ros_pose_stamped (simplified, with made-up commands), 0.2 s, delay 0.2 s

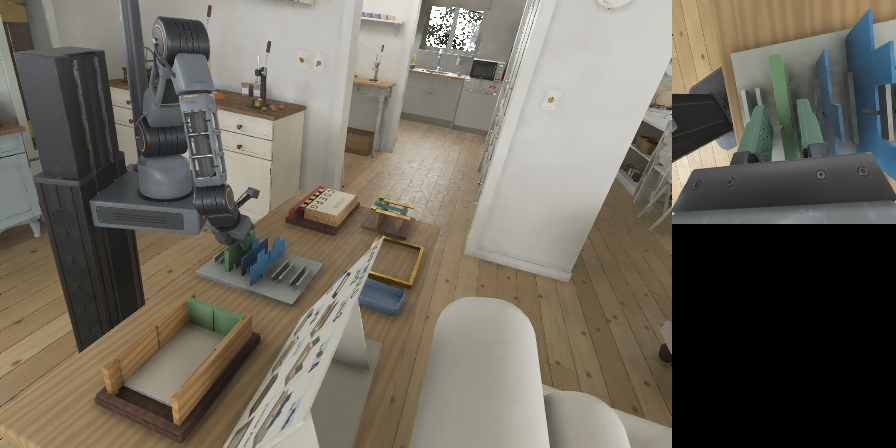R 306 -165 73, 21 51 -84, 93 -37 0, 29. Base. Camera 482 -1069 615, 7 89 -46, 99 -2 11
pose: {position: {x: 0.3061, y: -0.1648, z: 0.0734}, orientation: {x: -0.793, y: -0.538, z: -0.238, w: 0.159}}
gripper: {position: 0.0287}
base: {forward: 0.0000, left: 0.0000, turn_left: 0.000}

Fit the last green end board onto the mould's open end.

pose: {position: {x: 0.3060, y: -0.1648, z: 0.0689}, orientation: {x: -0.793, y: -0.538, z: -0.238, w: 0.159}}
gripper: {position: 0.0000}
base: {forward: -0.0002, left: 0.0000, turn_left: 0.000}
